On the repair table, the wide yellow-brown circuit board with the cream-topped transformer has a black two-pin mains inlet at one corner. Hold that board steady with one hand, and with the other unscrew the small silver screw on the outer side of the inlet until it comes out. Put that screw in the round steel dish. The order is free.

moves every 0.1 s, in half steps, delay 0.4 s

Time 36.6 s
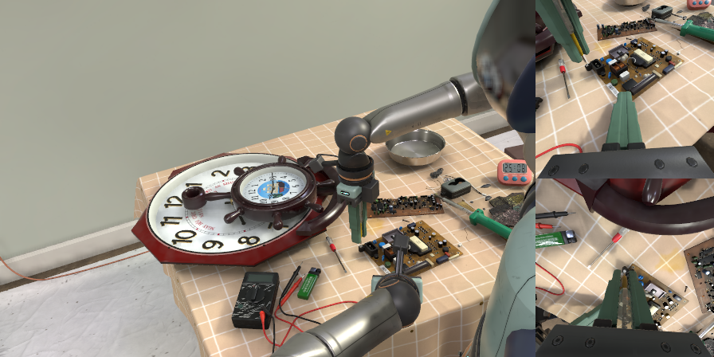C532 R527674457500600500577500564012e597602462 L540681435516556581598500480000e488624334

R500504500500620500500
R497508501500614500500
R500508500500572500500
R502506501
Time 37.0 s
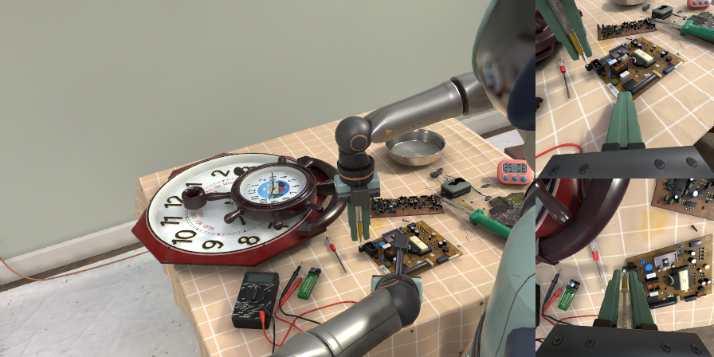C532 R528674457500600500598500481012e597602462 L540681435516556581598500480000e488624334

R505506498
R506504496
R503506499501494498500
R499508502499482497500e495496502
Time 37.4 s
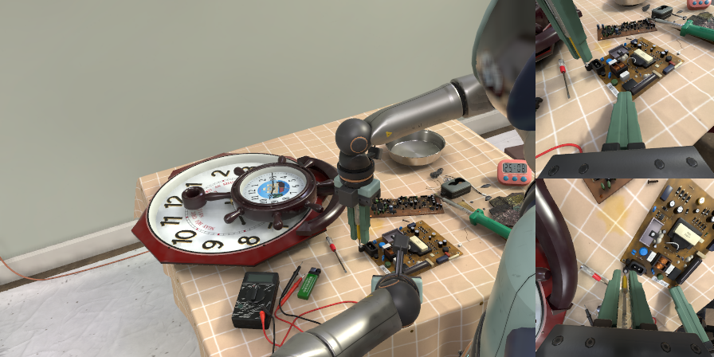C532 R528676457500600500574500433012e597603462 L540681435516556581598500480000e488624334

R499508502498442499500e495496502
R499506502500402500500e497496503
R497506501500382500500
R497506501500378500500
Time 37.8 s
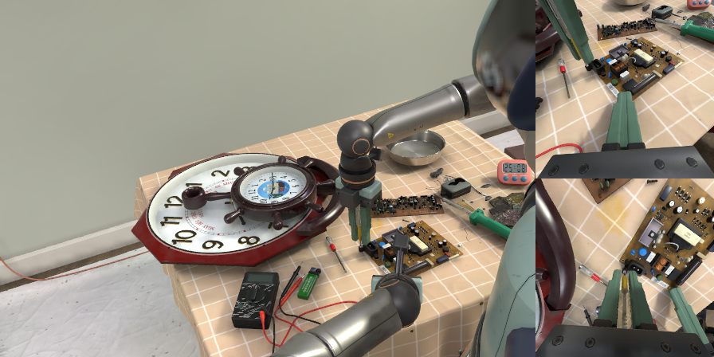C532 R528676457500600500578500437012e597602462 L540681435516556581598500480000e488624334

R497506501500374500500
R497506501500376500500
R498506499498376499500
R498506499498376499500e497498501
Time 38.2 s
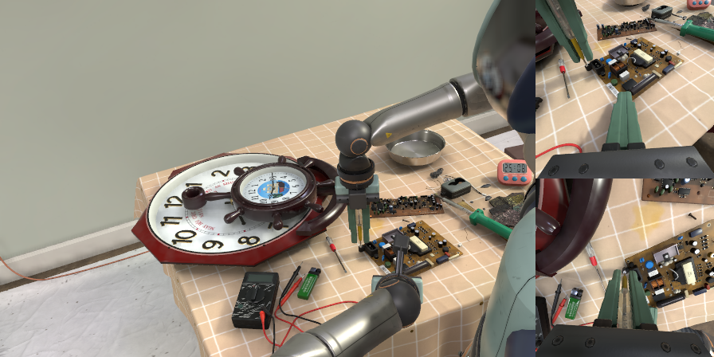C532 R527676457500600500599500510012e597602462 L541681435516556581598500480000e488624334

R498506499499376502500
R500506500499374502500
R502506501498376499500
R502506501500378500500e496496501 Le501500503
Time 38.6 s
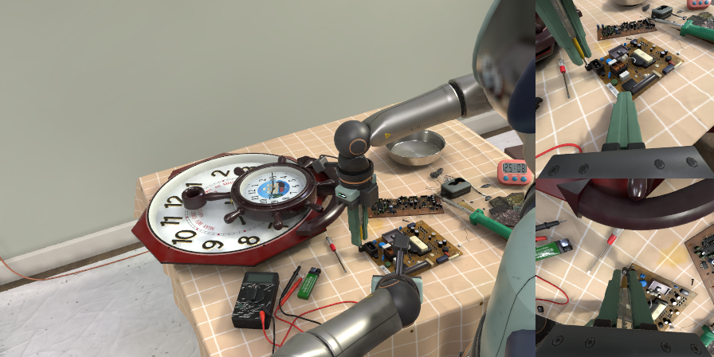C532 R527676457500600500554500584012e596602462 L540681435516556581598500480000e488624334

R502506501500376500500
R502506501500384500500
R502506501500424500500
hold
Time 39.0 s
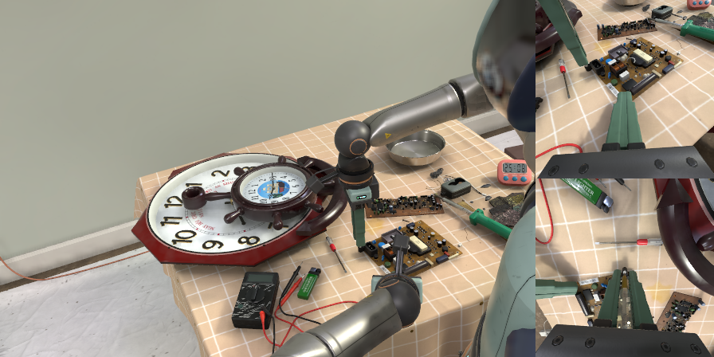C532 R527676457500600500468500595012e596602462 L540681435516556581598500480000e488624334

R502506501501492498500
hold
hold
R502498501498502499500
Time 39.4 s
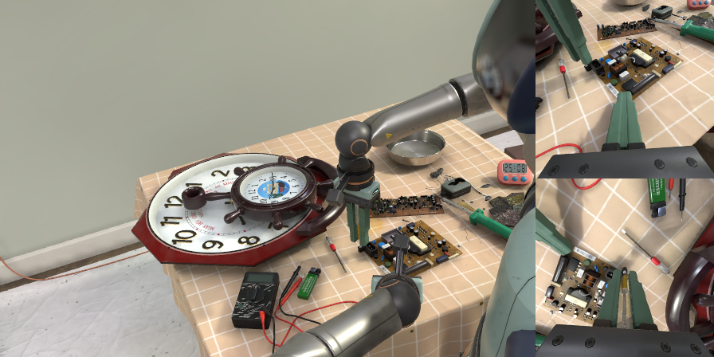C532 R527676456499600500424499565012e597602462 L541681435516556581598500480000e488624334

R501490503498516499500
R499490502500556500500
R497496501502598501500
R499500502500616500500e497498501
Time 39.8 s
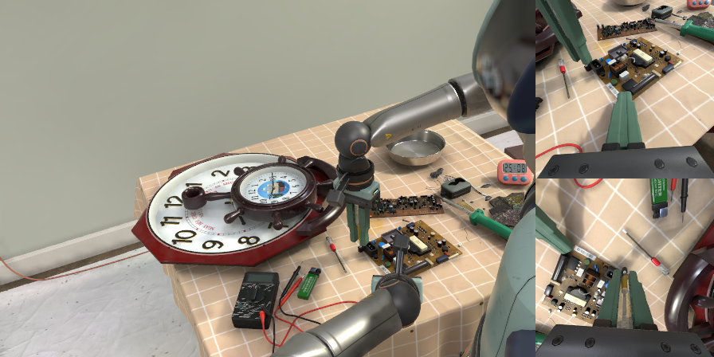C532 R527676456500600500424500565012e596602462 L541681435516556581598500480000e488624334

R499500502500618500500
R499502504500620500500
R501502503501620498500
R501500503501620498500e500496500 Le501500503
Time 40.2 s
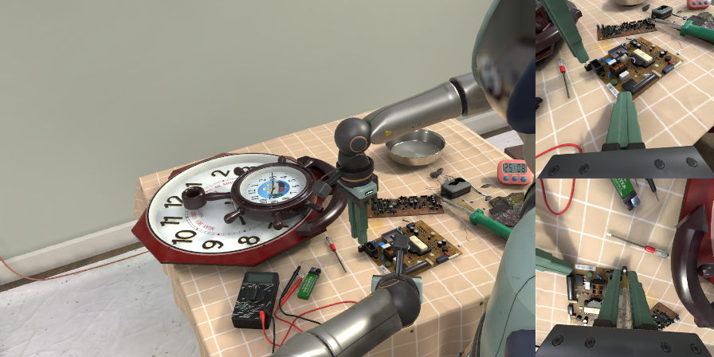C532 R527674457500600500475500597012e597602462 L540681435516556581598500480000e488624334

R501500503500620500500
R499500502502620501500
R502502501500620500500
R502502501500620500500
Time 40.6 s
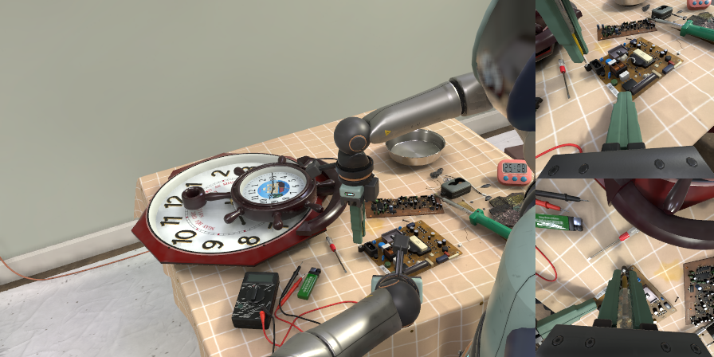C532 R527674457500600500560500580012e596602462 L540681435516556581598500480000e488624334

R502502501500620500500e499496502
R500504500501620498500
R498506499501612498500
R500508500500570500500
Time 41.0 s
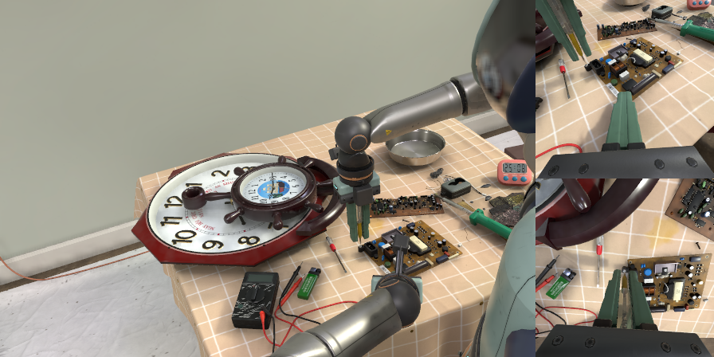C532 R528674457500600500600500502012e597602462 L540681435516556581598500480000e488624334

R502506501500524500500
R505506498
R506504496
R503506499500494500500
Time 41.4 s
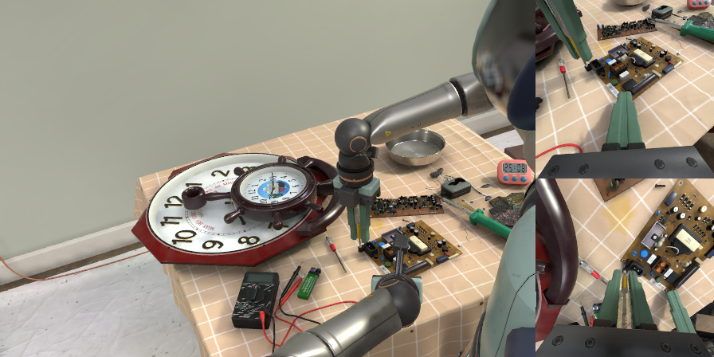C532 R527675457500600500575500434012e597602462 L540681435516556581598500480000e488624334

R500508500498482499500
R499508502498442499500
R497506501498400499500
R497506501500380500500e495498502
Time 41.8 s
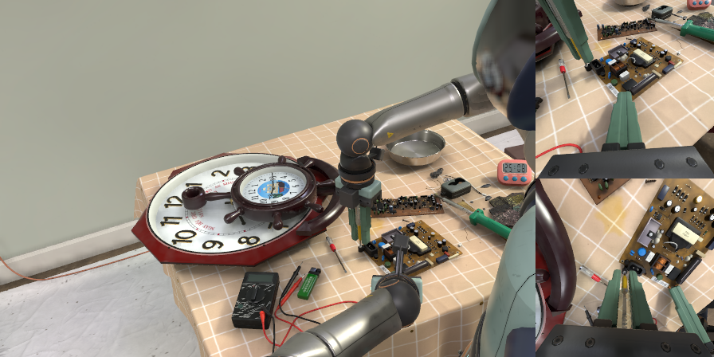C532 R528676457499600501575501434012e597602462 L540681435516556581598500480000e488624334

R498506499500376500500
R498506499500374500500
R500506500498374499500
R500506500498376499500e497498501
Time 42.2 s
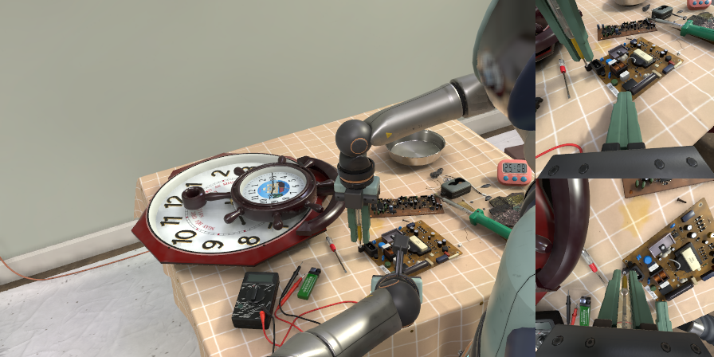C532 R527676457500600500599500488012e597602462 L540681435516556581598500480000e488624334

R501506498500376500500
R501506498500376500500
R503506499498376499500
R503506499498378499500e497496501 Le501502503
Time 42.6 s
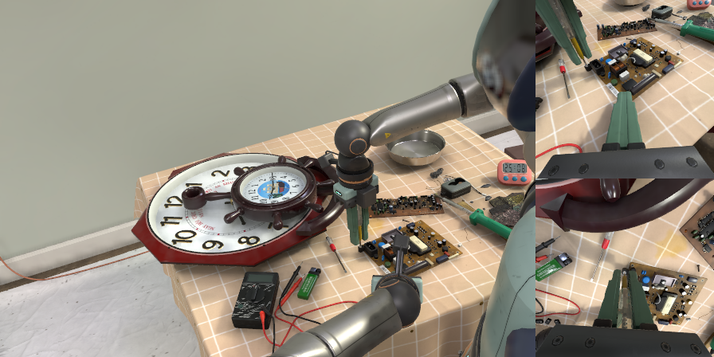C532 R527676457500600500571500571012e596602462 L540681435516556581598500481000e488624334

R503506499500376500500
R503506499501374498500
R504508501501384498500
R504508501500428500500
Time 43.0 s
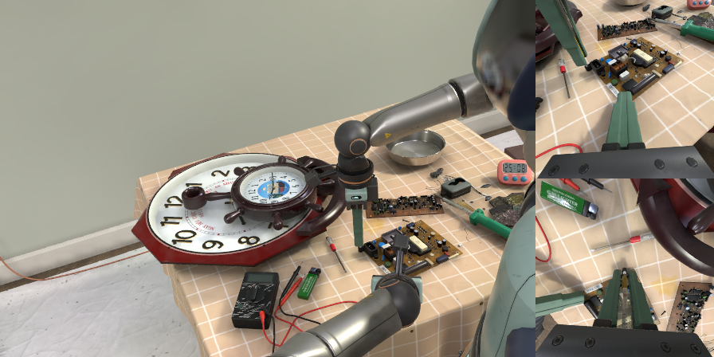C532 R527676457499600500490500599012e596602462 L541681435516556581598500480000e488624334

R503508503500470500500
hold
hold
R501498503501502498500
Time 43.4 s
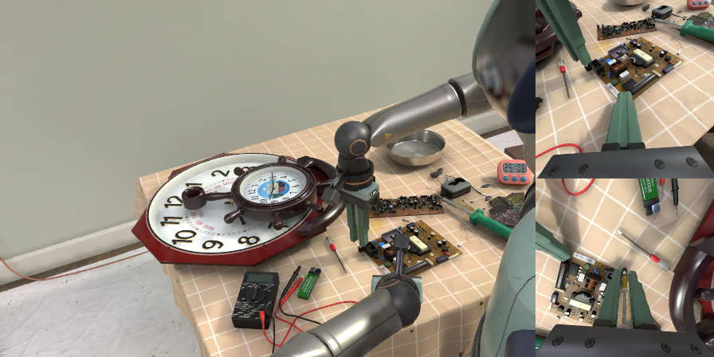C532 R527676456499600500425499566012e597602462 L540681435516556581598500480000e488624334

R501490503501516498500
R501490503500556500500
R499496502500596500500e499496502
R499500502500614500500
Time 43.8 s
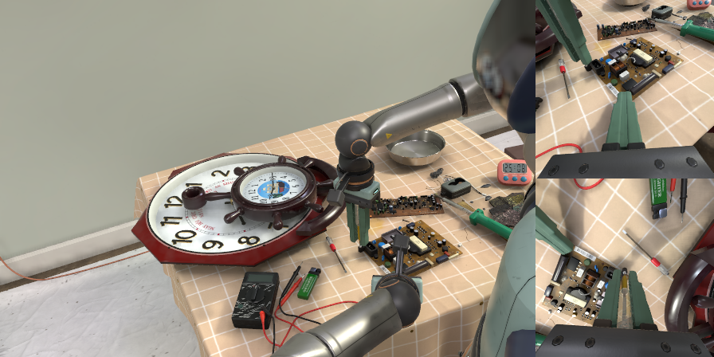C532 R527676456500600500424500565012e596602462 L541681435516556581598500480000e488624334

R499500504500620500500
R501502503500620500500
R499502502500620500500e498496499 Le502500505
R499500502500620500500
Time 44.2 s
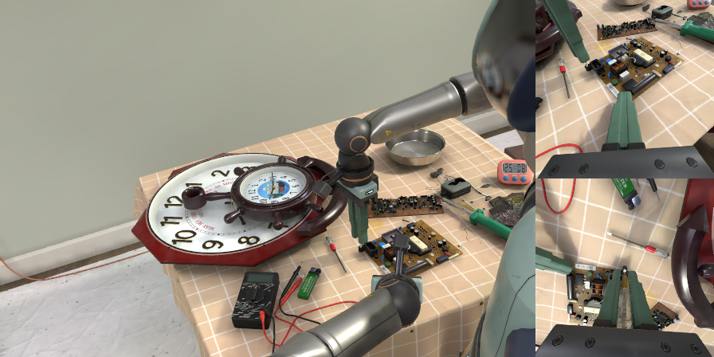C532 R527674457500600500475500597012e597601462 L540681435516556581598500481000e488624334

R499500502501620498500
R502502501501618498500
R502502501500618500500
R502500501502620501500
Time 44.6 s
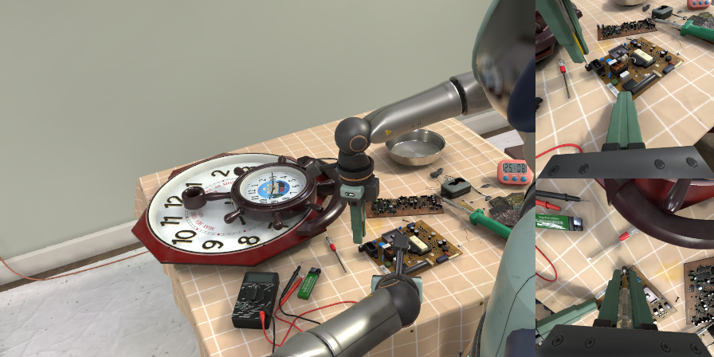C532 R527674457500600500561500579012e597601462 L541681435516556581598500480000e488624334

R502502501500622500500e499498502
R500504500500620500500
R499506502500612500500
R500508500501568498500
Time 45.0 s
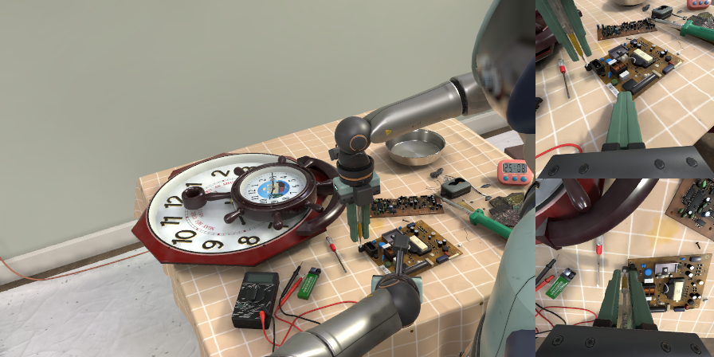C532 R527674457500600500600500503012e597602462 L541681435516556581598500480000e488624334

R502506501500524500500
R503504497500504500500
R506504496
R503506499500494500500
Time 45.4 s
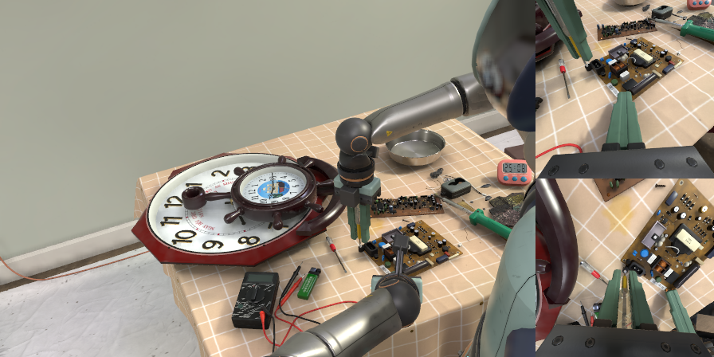C532 R528675457500600500575500434012e597602462 L541681435516556581598500480000e488624334

R499508502498480499500
R499508502499442497500
R499508502498402499500e495496502
R497508501498382499500e495496502
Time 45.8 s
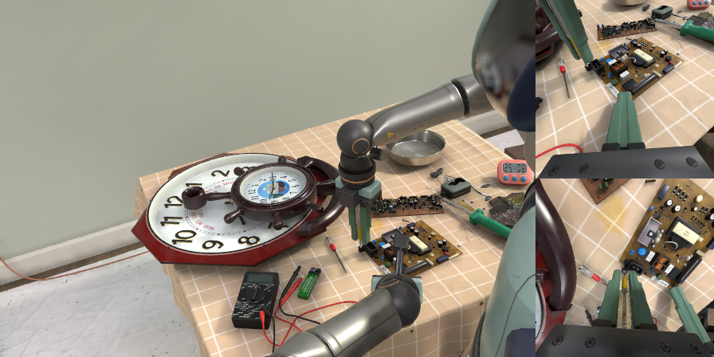C532 R528676457499600501575501434012e598602462 L540681435516556581598500480000e488624334

R497506501500378500500e496500501
R497506501500376500500
R497508501499374502500
R500508500499376502500
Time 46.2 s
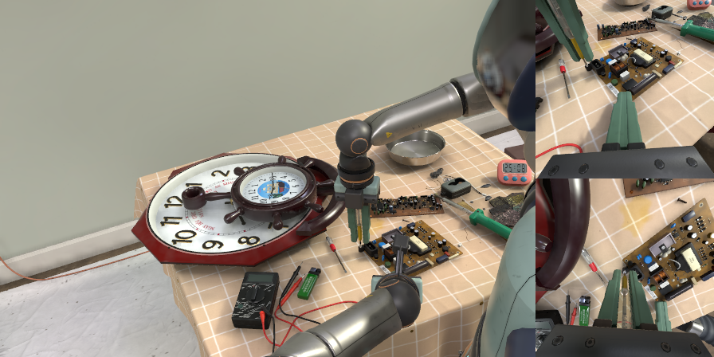C532 R527676457500600500599500489012e597602462 L540681435516556581598500480000e488624334

R500506500500378500500e499496502
R500506500500376500500
R500508500498376499500
R500508500498376499500
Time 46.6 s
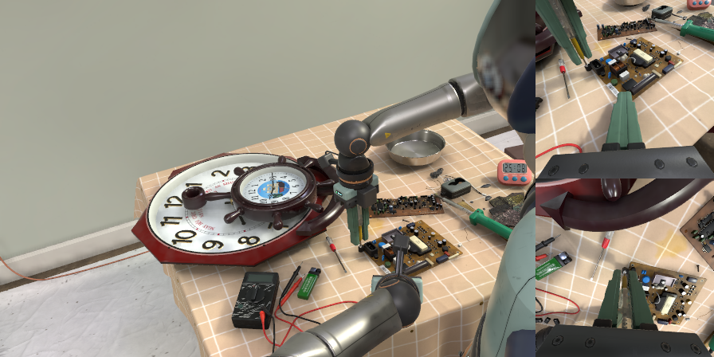C532 R527676457500600500571500570012e597602462 L541681435516556581598500480000e488624334

R500506500500376500500
R500506500500376500500e499498502
R502506501500384500500
R502506501500424500500
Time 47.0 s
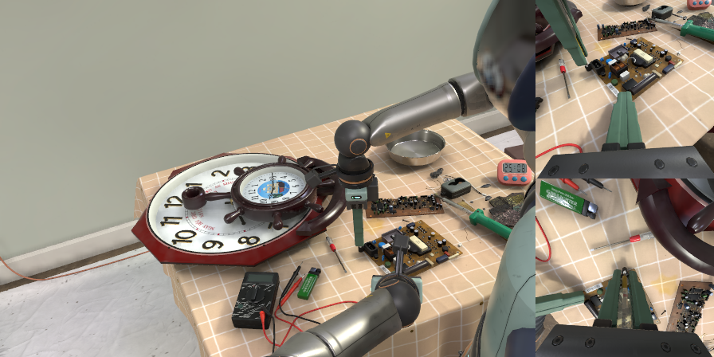C532 R527676457500600500489500599012e596602462 L540681435516556581598500481000e488624334

hold
R500508500500492500500
hold
R502506501
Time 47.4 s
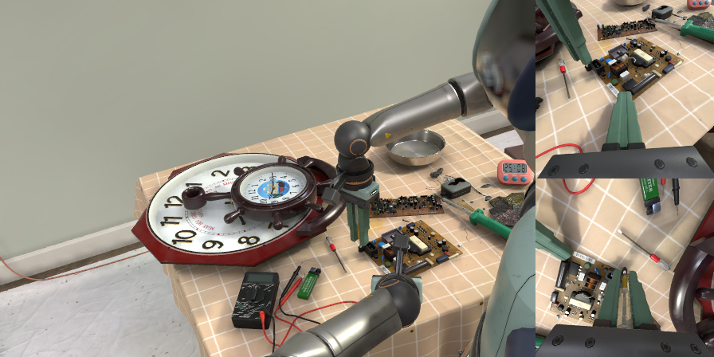C532 R527676456500600500425500566012e596602462 L540681435516556581598500481000e488624334

R501498503500502500500
R499490502498516499500
R499490502500556500500
R499496502500598500500
R499500502500616500500e498494499 Le502500505
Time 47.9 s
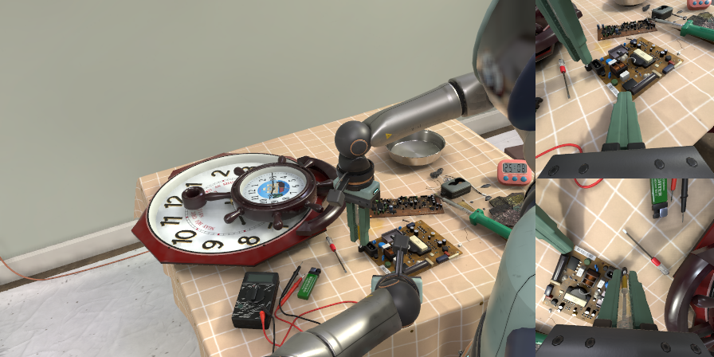C532 R527676456500600500423499564012e597602462 L540681435516556581598500480000e488624334

R499500502500618500500
R499500502501618498500
R501502503501618498500
R499502502500620500500
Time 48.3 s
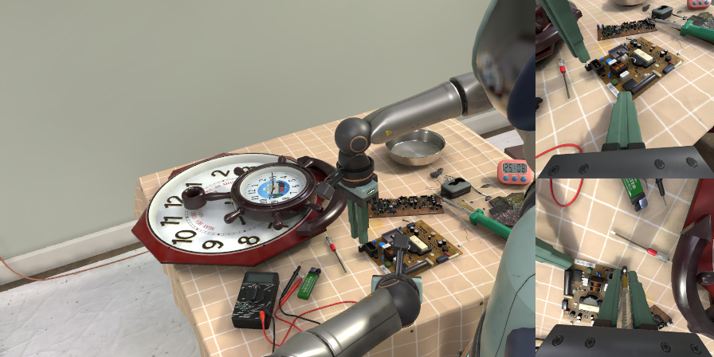C532 R527674457500600500465500594012e597601462 L540681435516556581598500480000e488624334

R501502503500620500500
R501500503502618501500e504498501
R502502501503618499500 Le503508499
R502502501500618500500
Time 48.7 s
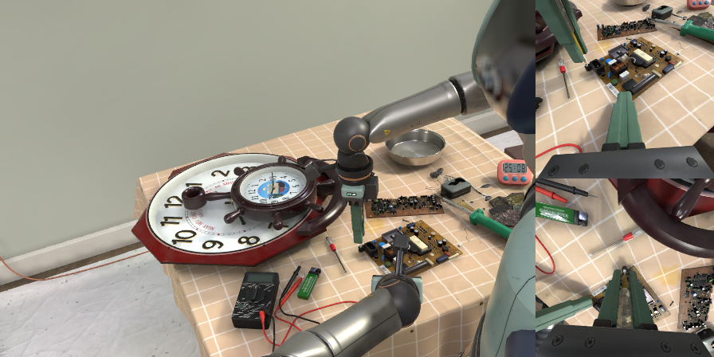C532 R527674457500600500551500586012e597602462 L541681435516556581598500480000e488624334

R502502501500620500500e501498503
R500502500500620500500
R498506499500612500500
R500508500500570500500
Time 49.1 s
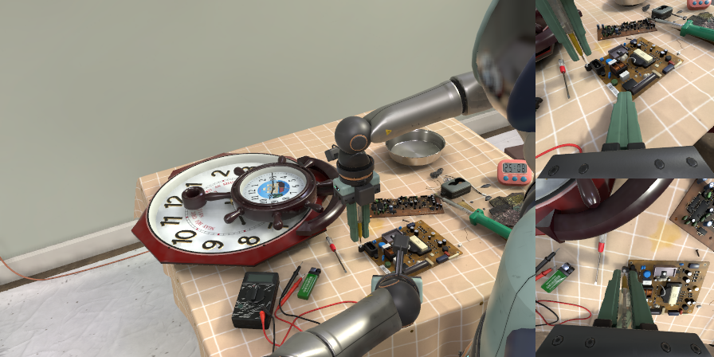C532 R527674457500600500599500514012e597602462 L541681435516556581598500480000e488625334

R502508501
R504504499
R505504498
R503506499500494500500
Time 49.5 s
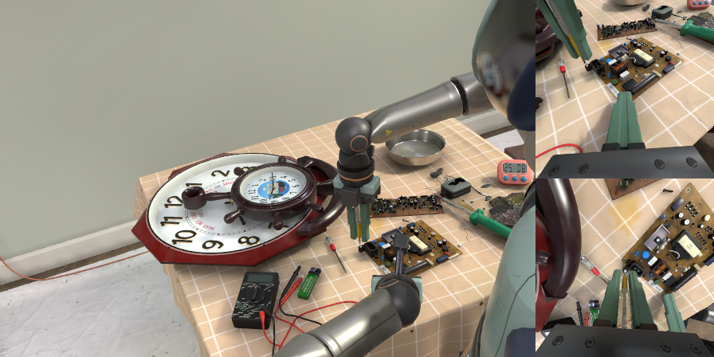C532 R528675457500600500577500436012e597602462 L541681435516556581598500480000e488625334

R500508500499482497500
R499508502499442497500
R497506501498400499500e495496502
R497506501500380500500
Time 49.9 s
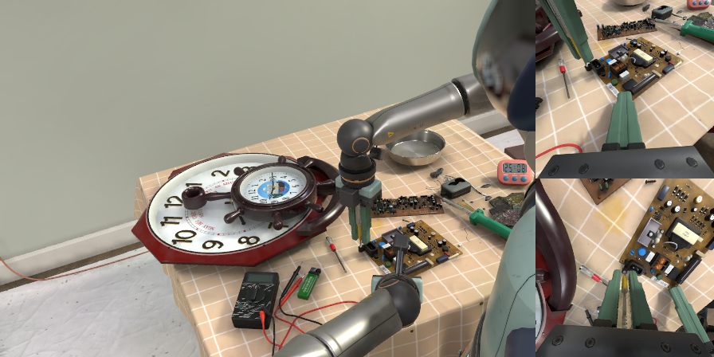C532 R528676457499600501575501433012e598602462 L541681435516556581598500480000e488625334

R497508501500376500500
R498508499498378499500
R498508499498378499500
R500508500500378500500e499498502
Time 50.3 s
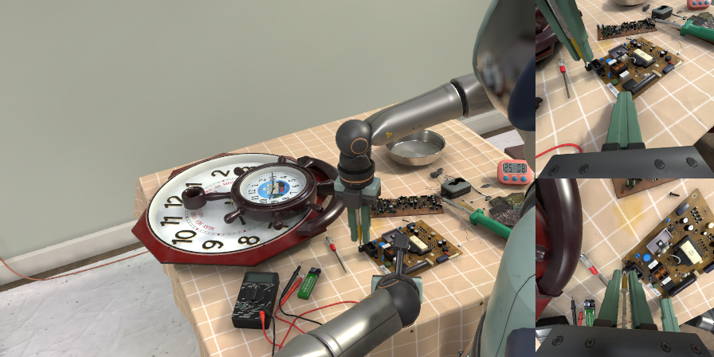C532 R528676457500600500598500478012e597602462 L540681435516556581598500481000e488625334

R500506500498376499500e499496502
R500506500498376499500
R501508498498374499500
R501508498500374500500
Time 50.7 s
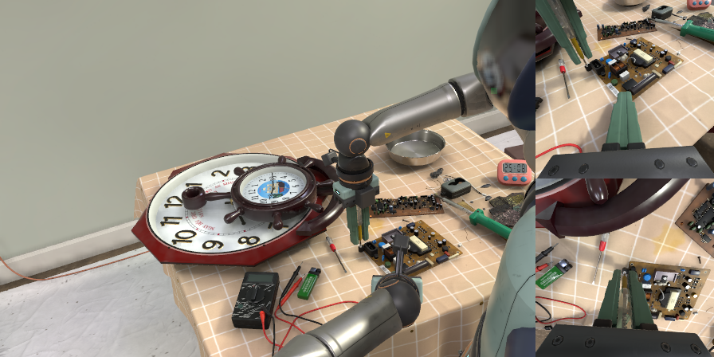C532 R527676457500600500579500562012e596602462 L540681435516556581598500480000e488625334

R503508499500376500500e499498502
R503506499498376499500e499496502
R502506501498384499500
R502508501500426500500
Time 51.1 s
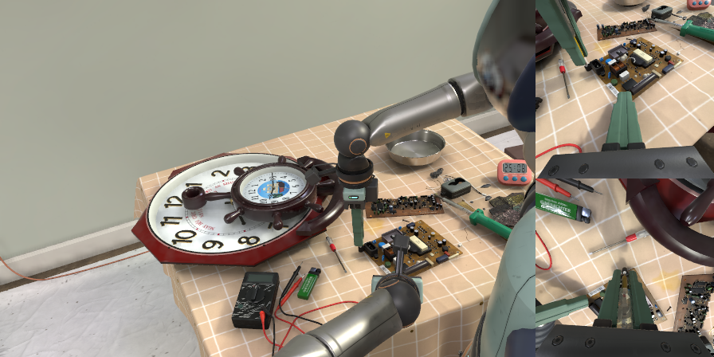C532 R527676457500600500500500600012e596602462 L540681435516556581598500481000e488625334

R502508501500472500500
hold
hold
R501498503500502500500
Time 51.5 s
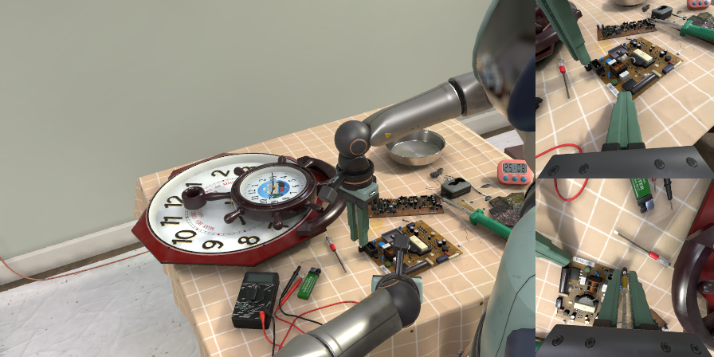C532 R527676456500600500427500568012e596602462 L541681435516556581598500480000e488625334

R501490503501514498500
R501490503501556498500
R497496501500596500500
R497500503500614500500e500496500 Le501500503
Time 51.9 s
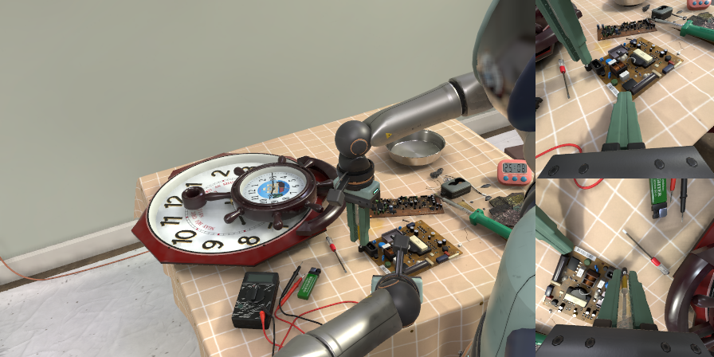C532 R527676456500600500424500565012e597602462 L541681435516556581598500480000e488625334

R499502502500618500500
R499500502502620501500
R501500503500620500500
R501502503500622500500
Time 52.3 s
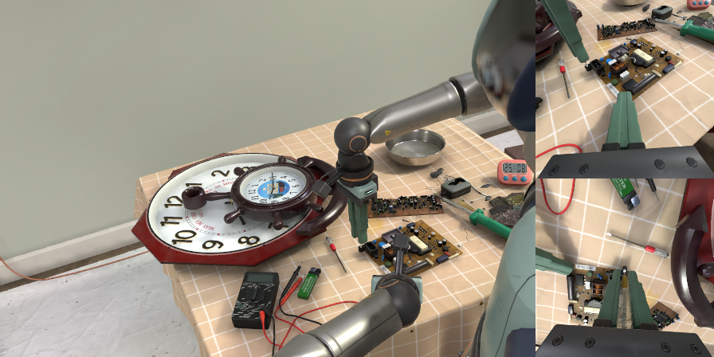C532 R527674457500600500475500597012e596601462 L541681435516556581598500480000e488625334

R501502503500618500500e500494500 Le503500503
R502500501501618498500
R500500500500620500500
R502502501500620500500
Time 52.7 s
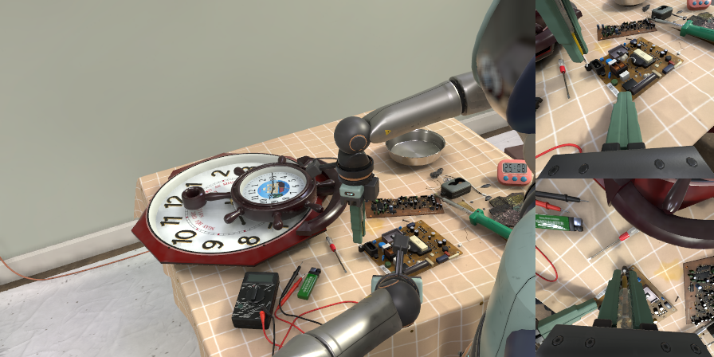C532 R527674457500600500561500579012e597602462 L541681435516556581598500480000e488625334

R502502501500620500500
R500504500501620498500
R497506501501612498500e495498502
R500508500500570500500
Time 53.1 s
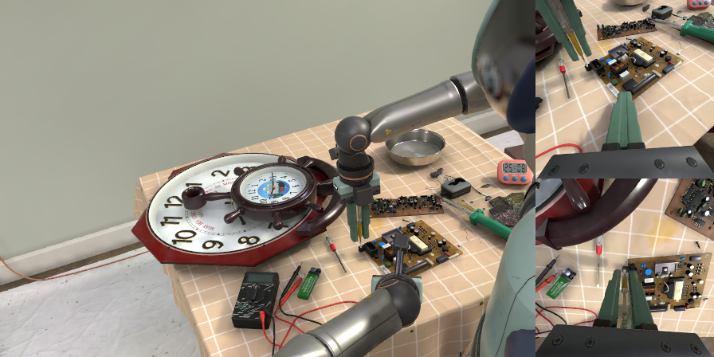C532 R527674457500600500600500503012e597601462 L541681435516556581598500480000e488625334

R502508501500524500500
R505506498500504500500
R505504498
R503506499500494500500
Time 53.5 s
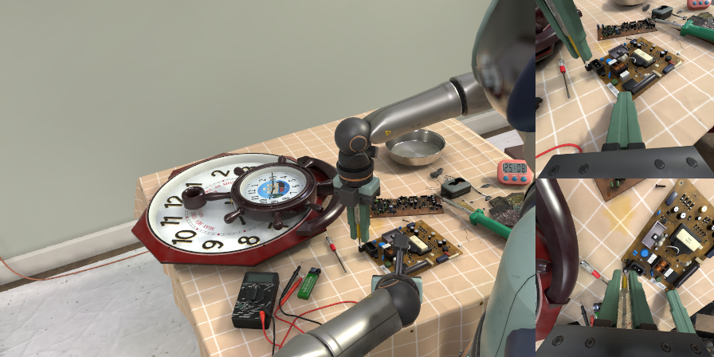C532 R527675457500600500575500434012e597602462 L540681435516556581598500481000e488625334

R500508500499480497500
R499506502499442497500
R497508501498402499500
R497508501500380500500
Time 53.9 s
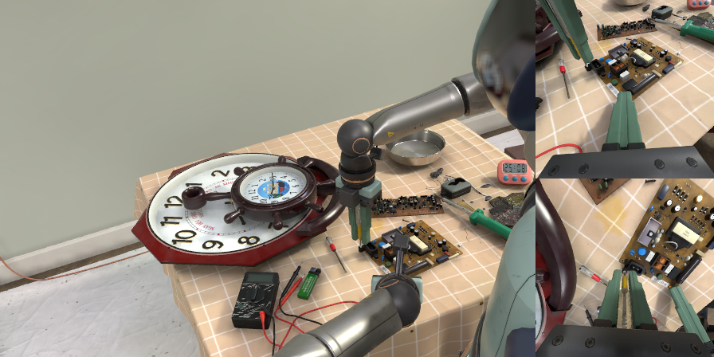C532 R528676457499600501575501434012e598602462 L541681435516556581598500480000e488625334

R497508501500374500500e497496501 Le501502503
R498508499497378501500e497494501
R498508499497376501500
R498508499500376500500
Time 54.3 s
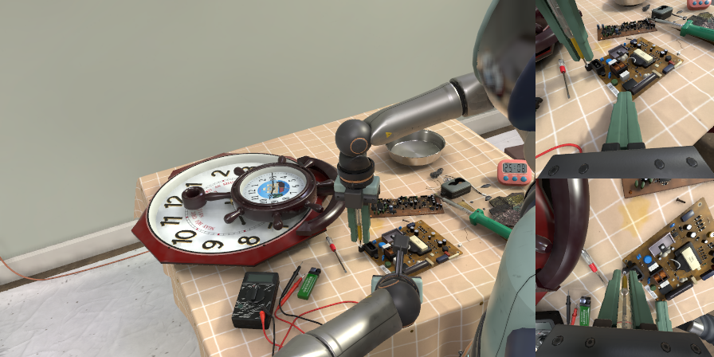C532 R528676457500600500599500489012e597602462 L540681435516556581598500481000e488625334

R500508500500378500500
R500508500498376499500
R500508500498376499500
R500508500500376500500e498496499 Le501498503
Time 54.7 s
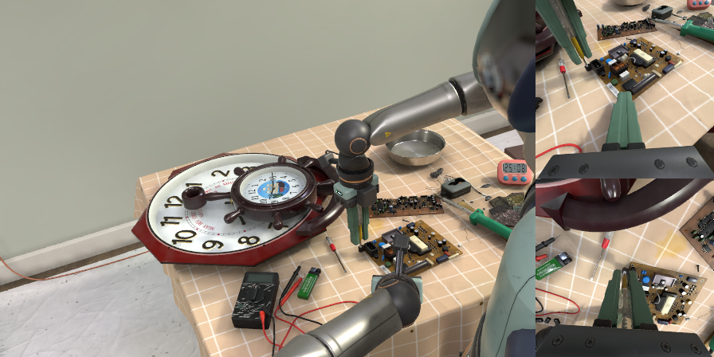C532 R527676457500600500571500570012e596601462 L540681435516556581598500480000e488625334

R503506499500376500500e500494500
R502506501500376500500
R502508501500384500500
R502508501500424500500
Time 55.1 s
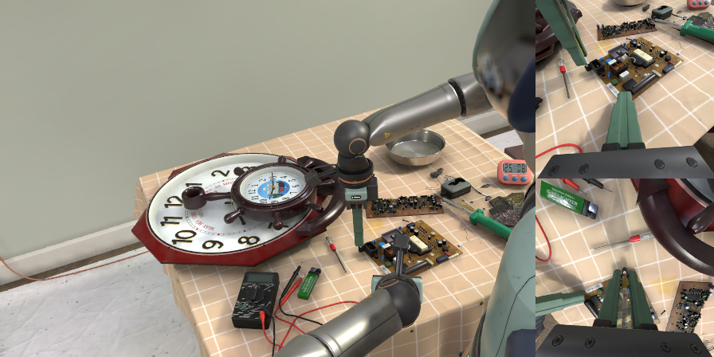C532 R527676457500600500489500599012e596601462 L540681435516556581598500481000e488625334

hold
hold
hold
R501498503500502500500
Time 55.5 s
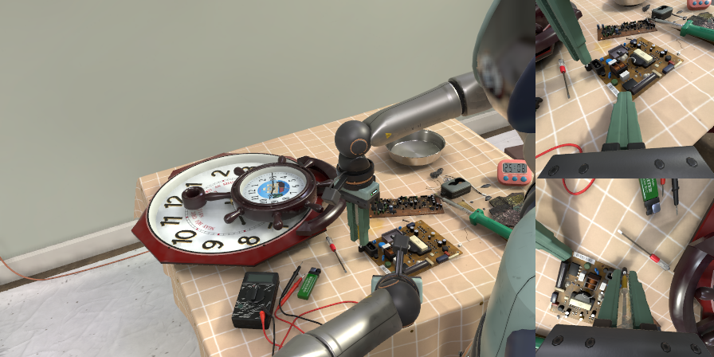C532 R527676456500600500425500566012e596601462 L540681435516556581598500481000e488625334

R501490503500514500500
R499490502501554498500
R499496502501596498500
R499500502500616500500e498496499
R499500504499620502500
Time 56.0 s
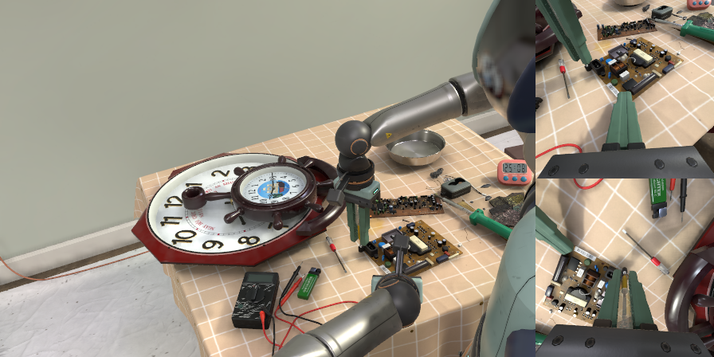C532 R527675456500600500425500566012e597601462 L541681435516556581598500480000e488625334

R499502504500620500500
R501502503501618498500
R502500501500618500500
R499500502502618501500e502496501 Le501500504
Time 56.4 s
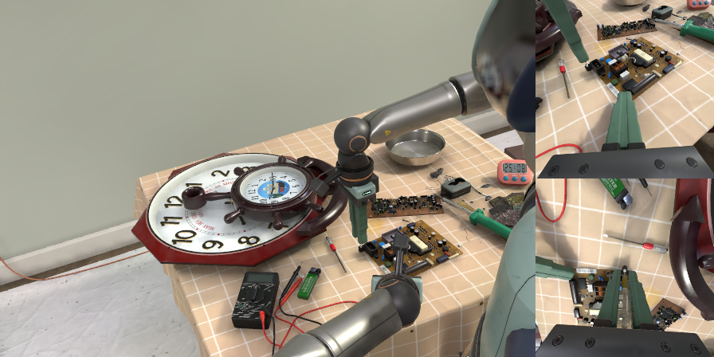C532 R527674457500600500487500599012e597601462 L540681435516556581598500481000e488624334

R499502502500620500500
R500500500500620500500
R504500501501620498500
R502502501501620498500
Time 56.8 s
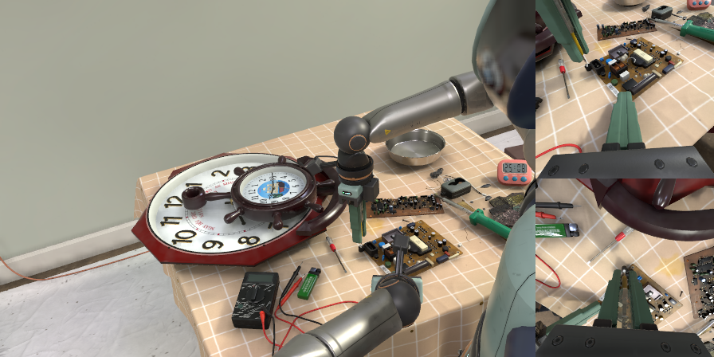C532 R527674457500600500569500573012e597601462 L541681435516556581598500480000e488625334

R500504500500618500500e497498501
R500506500500612500500
R500508500500570500500
R502508501500524500500
